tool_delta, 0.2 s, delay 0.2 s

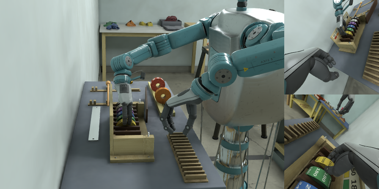R -46 499 1107, 0 100 0, 9 0 -100, 20, tips 15 28 124, 24 62 126, 6 62 126. L 116 397 824, 0 100 0, 91 0 -41, 24, tips 15 -27 124, 24 -66 125, 6 -67 126. Base. Camera 601, 1 34 94, 100 -3 0

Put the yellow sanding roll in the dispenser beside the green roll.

R500503497501500501505t500497500i500504500m500504500 L500500500500500500499t500500500i500500500m500500500 B500500500
